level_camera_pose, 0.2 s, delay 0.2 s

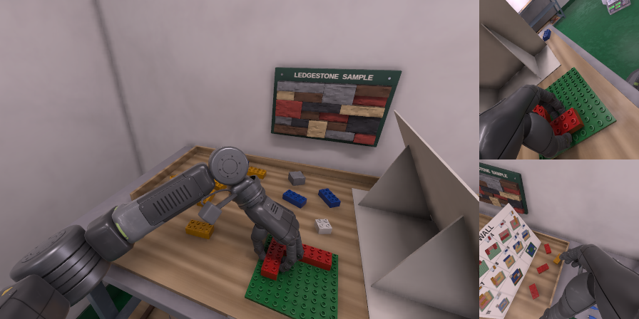R 594 32 162, -46 89 0, 39 21 90, 96, tips 15 -12 123, 21 106 124, 4 106 125, -13 107 122, -28 104 102. L 69 387 280, 2 100 0, -92 2 40, 28, tips 15 -22 124, 25 -65 126, 7 -65 126, -10 -43 56, -22 -42 51. Base. Camera 428, 0 48 88, 100 1 0
R648508290454589500539521590096t500500500i500500500m500500500r500500500l500500500 L517597320502600500408502540028t500500500i500500500m500500500r500500500l500500500 B500500500

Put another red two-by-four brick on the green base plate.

L517592320499600500408499539035t500505500i500494500m500494500r500501500
